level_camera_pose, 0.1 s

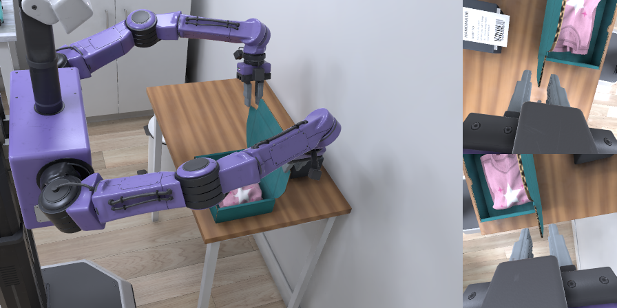R 284 915 975, -11 94 32, 94 0 34, 26. L 186 915 1252, 12 94 -32, -94 0 -33, 26. Base. Camera 1151, 9 67 73, 99 -13 0
R571729494489594532594500534026 L547729563512594468406500467026 B500500500

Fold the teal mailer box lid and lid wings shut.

R571732495489594533594500534026 L547732562
